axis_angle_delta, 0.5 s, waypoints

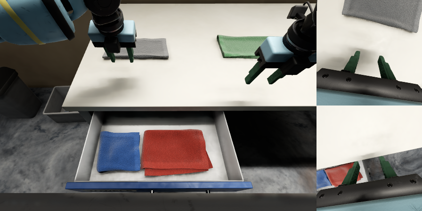R 503 -281 909, 16 0 -99, 0 -100 0, 53. L 608 117 896, 25 1 -97, 0 -100 -1, 49. Base. Head 0 56. Camera 213 0 1207, 56 0 -83, 0 -100 0

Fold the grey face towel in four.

right position: 0.0 0.0 0.0
left position: 12.2 -2.0 0.3; rotation: -0.01 -1.00 0.01 6.4; gripper: 5.2
base: 0.0 0.0 0.0
head: 0.1 0.1
